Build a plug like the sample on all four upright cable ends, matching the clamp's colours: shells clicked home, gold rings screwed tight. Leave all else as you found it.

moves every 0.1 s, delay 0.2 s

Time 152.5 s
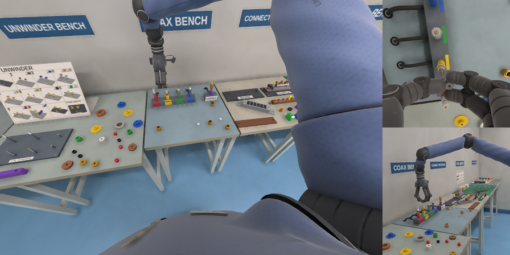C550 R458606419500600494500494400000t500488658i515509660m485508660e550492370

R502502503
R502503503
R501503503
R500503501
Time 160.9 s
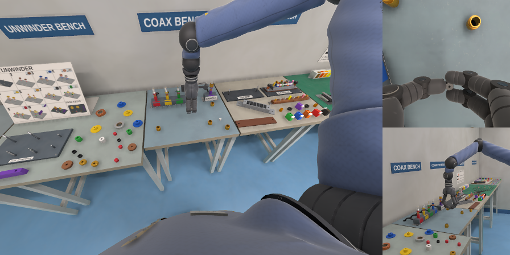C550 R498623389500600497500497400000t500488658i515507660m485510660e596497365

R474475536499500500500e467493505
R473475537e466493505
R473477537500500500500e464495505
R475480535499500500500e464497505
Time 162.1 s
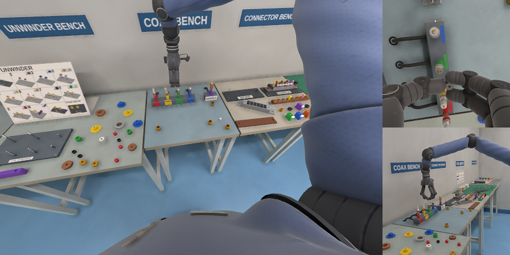C550 R476605421500600493500493400000t500488658i515507660m485510660e566490369

R500500502
R502500503
R503500504
R502500504
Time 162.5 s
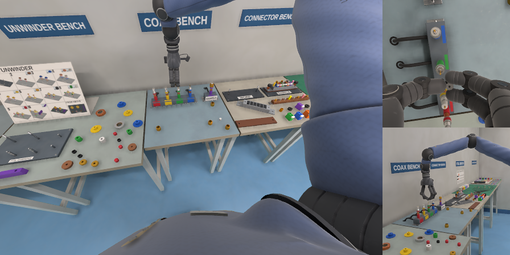C550 R476606422500600493500493400000t500488658i515507660m485510660e566490369

R502501504
R502502503
R502502503
R501502503
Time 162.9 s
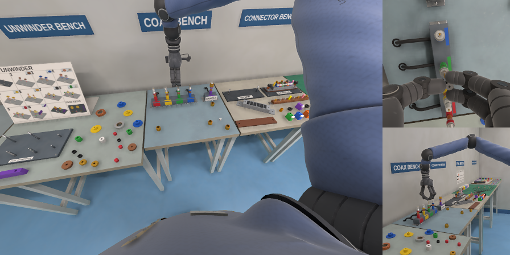C550 R478607424500600493500493400000t500488658i515507660m485510660e566491369

R500503501
R499504499
R499504499
R499504499
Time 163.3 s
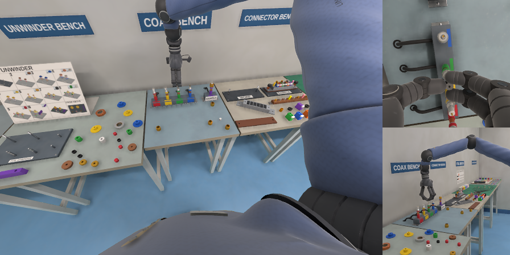C550 R478608425500600493500493400000t500488658i515507660m485510660e566492369

R500505499
R500505499
R499505499
R499504498
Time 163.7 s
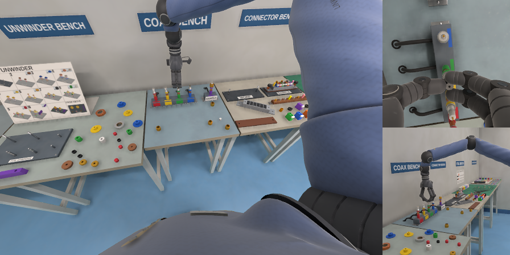C550 R478611426500600494500494400000t500488658i515507660m485510660e566494370

R499504498
R499505498
R499504499
hold
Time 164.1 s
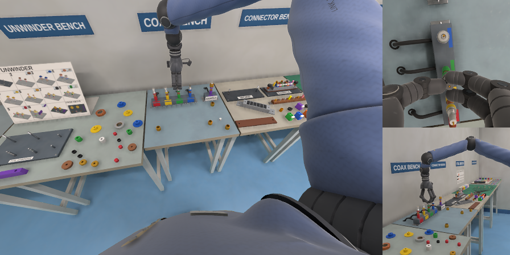C550 R478613425500600494500494400000t500488658i515507660m485510660e566495371

R499498498
hold
hold
hold
